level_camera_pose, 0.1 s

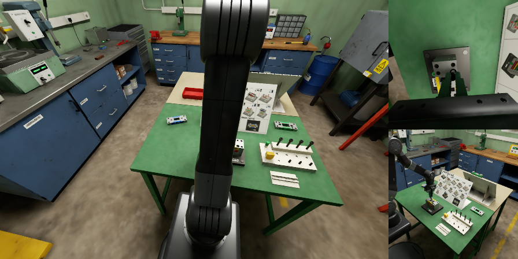R 158 554 526, 1 100 0, 18 0 98, 8. Base. Camera 1538, 0 70 71, 100 0 0
R539639381501600500518500598008 B500500500

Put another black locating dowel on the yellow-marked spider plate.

R539639382500600500518500598000
